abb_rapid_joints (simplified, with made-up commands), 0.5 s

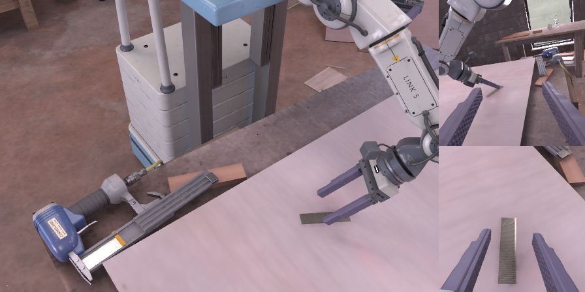R joints -3 84 45 -33 81 -38, 767 -287 66, -38 -56 -74, -83 56 -1, 55. L joints 25 56 143 82 80 -28, 550 50 242, 26 -96 -12, -96 -24 -15, 80. Torso joints 804. Camera 1062 -754 782, -56 39 -73, 58 81 -1
T_ROB_R: MoveAbsJ [-3.3,84.1,44.9,-32.8,81.4,-38.0], v10, fine, tool0;
T_ROB_R: g_MoveTo 55.0;
T_ROB_L: MoveAbsJ [25.3,56.3,143.1,82.4,80.3,-27.9], v10, fine, tool0;
T_ROB_L: g_MoveTo 80.0;
Set_torso [803.7];

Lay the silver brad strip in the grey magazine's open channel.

T_ROB_R: MoveAbsJ [-3.9,84.5,44.6,-33.6,80.4,-39.7], v20, fine, tool0;
